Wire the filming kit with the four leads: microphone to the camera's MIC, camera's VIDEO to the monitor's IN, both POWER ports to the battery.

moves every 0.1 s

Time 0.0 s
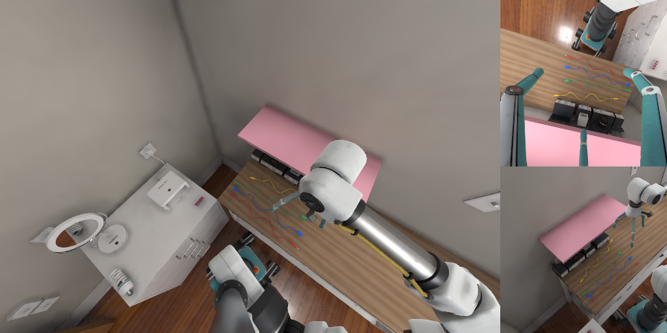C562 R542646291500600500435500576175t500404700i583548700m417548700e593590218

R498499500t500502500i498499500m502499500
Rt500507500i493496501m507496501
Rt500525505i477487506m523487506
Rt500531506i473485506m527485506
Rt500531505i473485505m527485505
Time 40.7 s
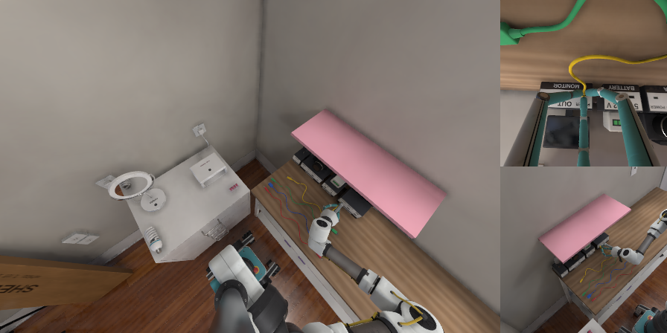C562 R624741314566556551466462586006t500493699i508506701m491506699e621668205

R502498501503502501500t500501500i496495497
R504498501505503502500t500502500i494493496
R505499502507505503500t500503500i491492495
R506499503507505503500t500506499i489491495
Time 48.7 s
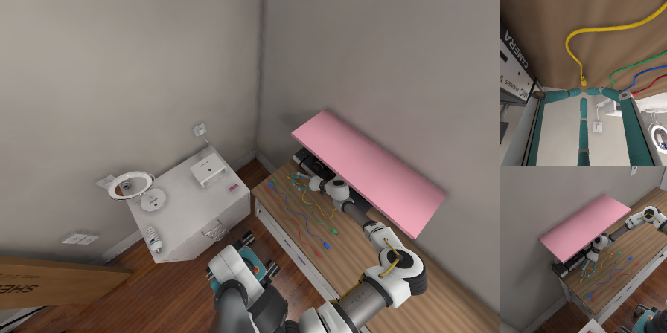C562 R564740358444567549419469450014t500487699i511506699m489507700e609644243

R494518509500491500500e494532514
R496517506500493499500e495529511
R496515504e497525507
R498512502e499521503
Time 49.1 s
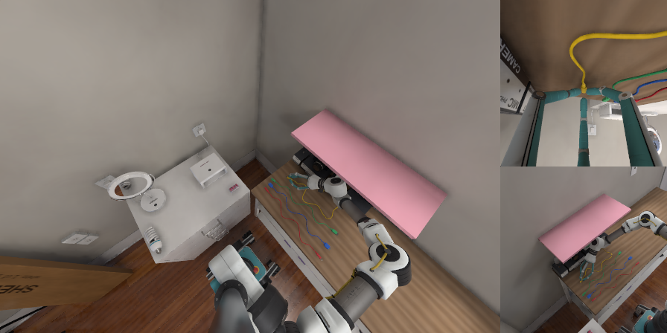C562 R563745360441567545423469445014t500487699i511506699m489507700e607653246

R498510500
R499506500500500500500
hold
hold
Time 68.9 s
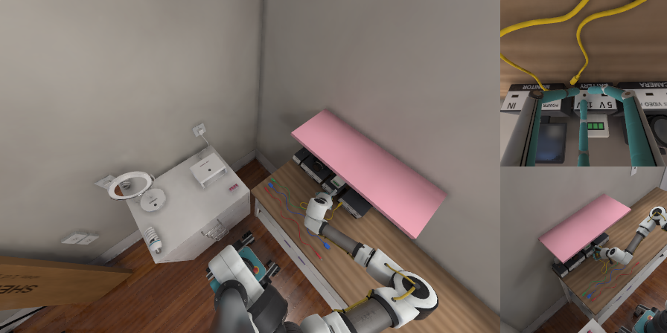C562 R616740330558569544476463590021t500484699i516508699m485509699e617657226

R495495498498511500500
R493494497497517500500
R492494497496521500500t500499501i500501501
R491495496495523500500e484502535
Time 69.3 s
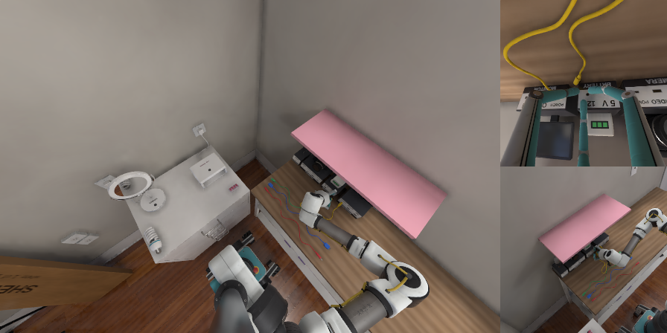C562 R615739329565570530493466594022t500483699i516508699m485509699e614657233

R492495496495524501500e483502534
R492496496496522501500i499500500e484503530
R493497496497520500500
R495498497497515500500
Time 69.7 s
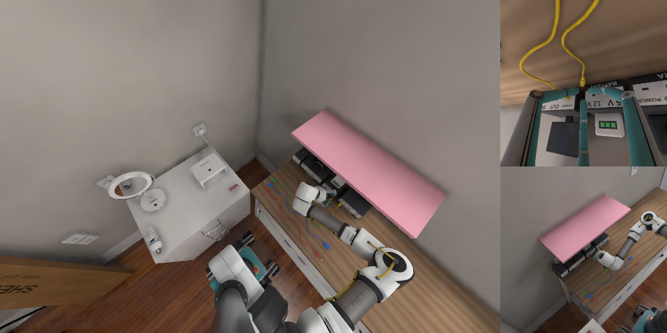C562 R614738326569571511516470594022t500483700i515509699m485509699e609658243

R496499497498511500500
hold
hold
hold
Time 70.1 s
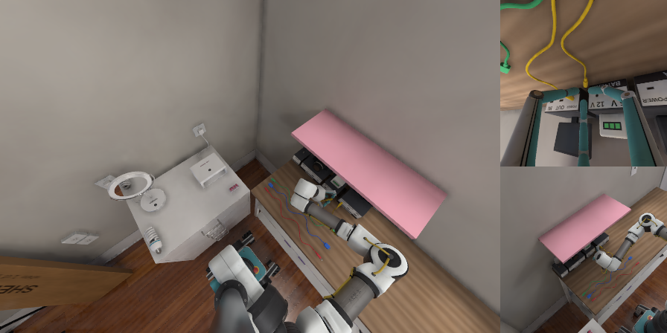C562 R613738325569572505523472593022t500483700i515509699m485509699e607659246

R499499500500501500500t500499500
hold
hold
Rt500507500i494497500m494503500
hold
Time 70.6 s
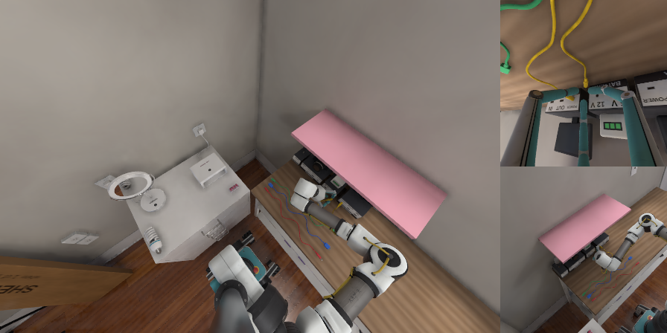C562 R613739325569572504523472593022t500484700i514508699m484509700e607659246

hold
hold
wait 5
R499504501
R499509502500499499500
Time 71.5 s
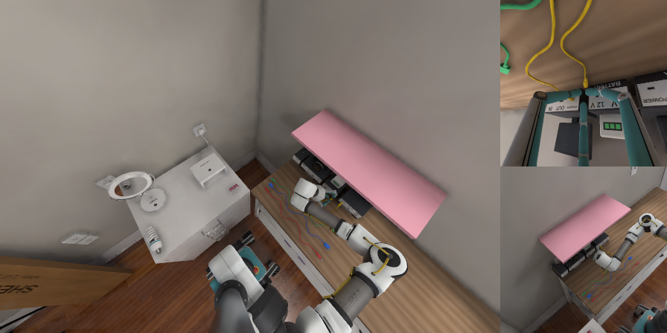C562 R613739325569572504523472593018t500489700i509506699m479512700e607659246

R499515502
R499517502
R499516501500499500500
R499514500
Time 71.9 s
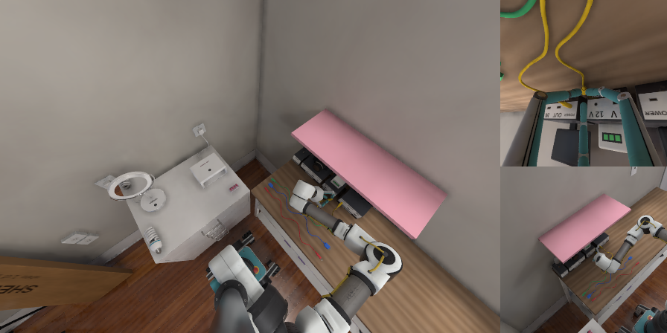C562 R613745325570571505522472593018t500489700i509506699m479512700e606663247

R503510501
R507506501e501501498
R507504501
R504503500
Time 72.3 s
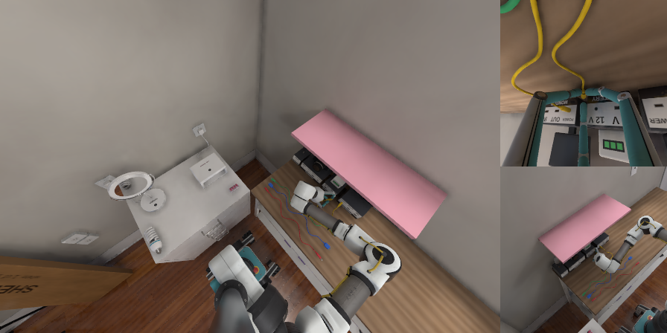C562 R615747326570572505522472593018t500489700i509506699m479512700e606664247

R500502500
R499501500
hold
Ri502498501
hold
Rt500499500i503497501
Rt500509497i492492496
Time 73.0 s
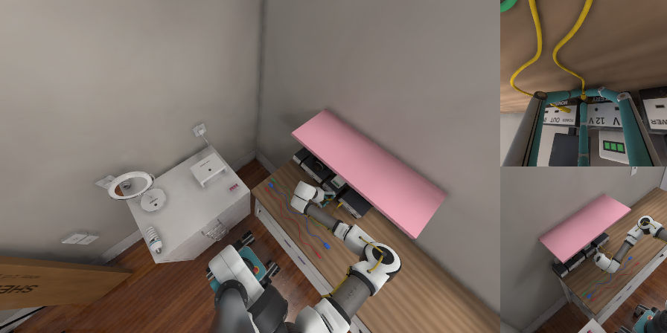C562 R616748326570571506522472593018t500489699i509506699m479512700e607664247

hold
Rt500508498i494493497
Rt500505499i496493498
hold
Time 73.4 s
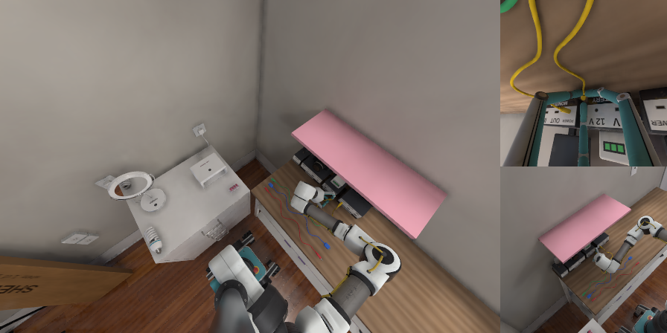C562 R616748326570572505522472593015t500492699i507505699m479512700e607664247

hold
hold
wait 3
R499497500
R499494500500499500500
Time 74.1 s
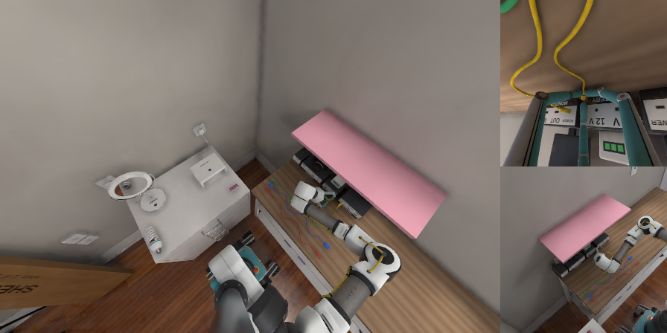C562 R615748326570572505522472593015t500492699i507505699m479512700e607664247

R496491497500494500500
R493489493500488500500
R490489489500482500500
R490489487500478500500e518485469
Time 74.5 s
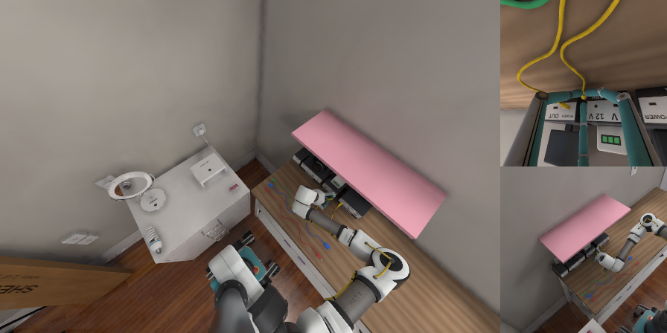C562 R614745324568572515509472595015t500492699i507505699m479512700e609661242

R490491488500476500500e518484466
R493491490500476500500
R495494493500478500500
R498495495500480500500
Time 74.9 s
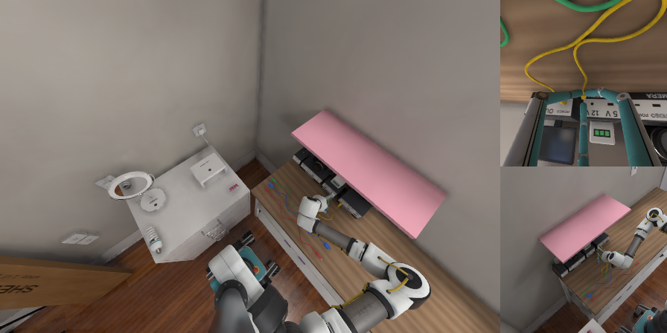C562 R611743323562572532484472595015t500492699i507505699m479512700e615657232

R499497497500485500500
R500497499500489500500
R500498500500493500500
hold
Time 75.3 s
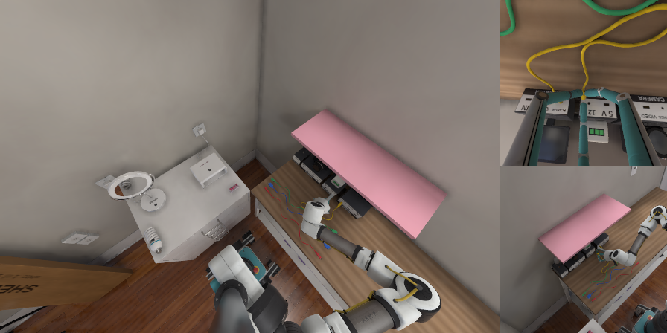C562 R611742323557572539473472592015t500492699i507505699m479512700e617655225

hold
hold
hold
R498497503500499500500
R498495506500498500500
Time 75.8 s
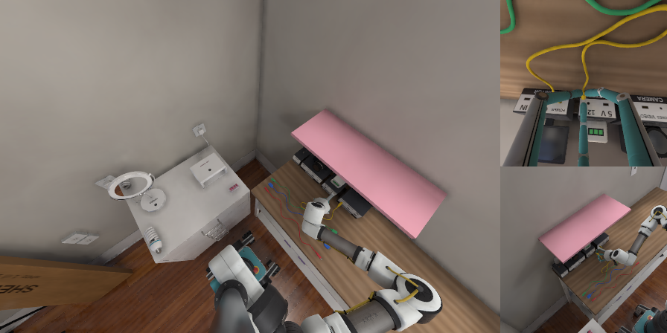C562 R611742323557572540471471591015t500492699i507505699m479512700e617655224

R498494509500497501500
R498494509500497501500
R500495508
R501496507499498500500e499495502
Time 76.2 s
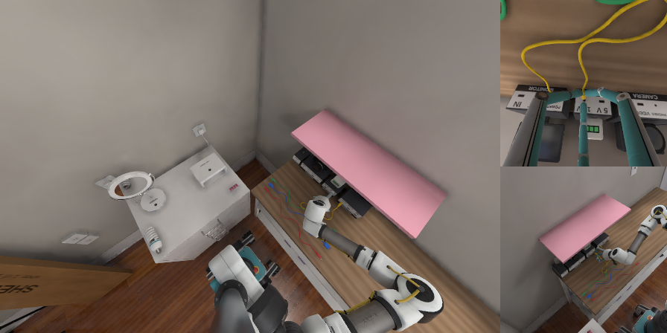C562 R611741326555572542469471591015t500492699i507505699m479512700e617654225

Re499495502
hold
hold
hold
R500499501
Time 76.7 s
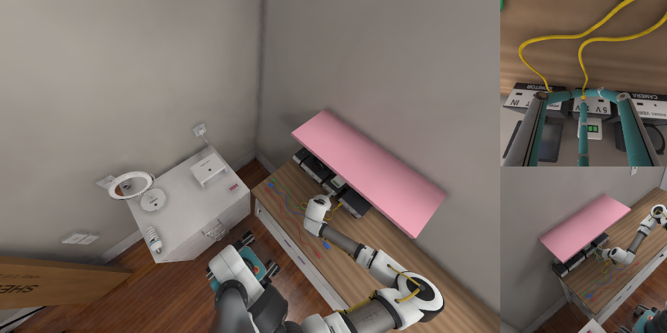C562 R611741327555573542468472591015t500492699i507505699m479512700e617653226

R501498502
R502498503
R503498504501500500500
R503498503503502499500
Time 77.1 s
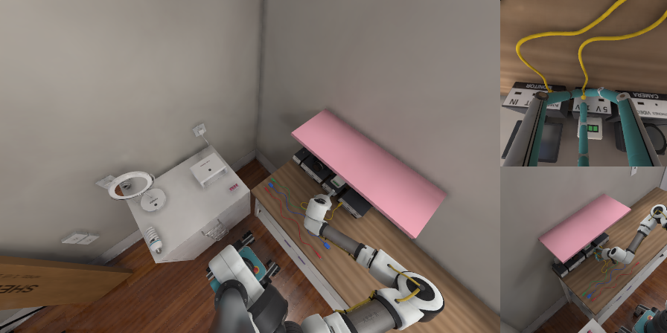C562 R612740328555573542468472591015t500492699i507505699m479512700e617653226

R502498503506503498500
R502499502508505497500
R502499502509505497500
hold
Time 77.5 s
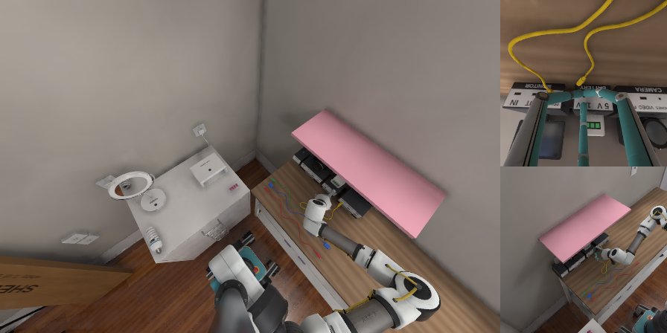C562 R614740329558568544471466590011t500494698i506502698m479512700e617656226

R500499501
hold
hold
R497497500499504500500
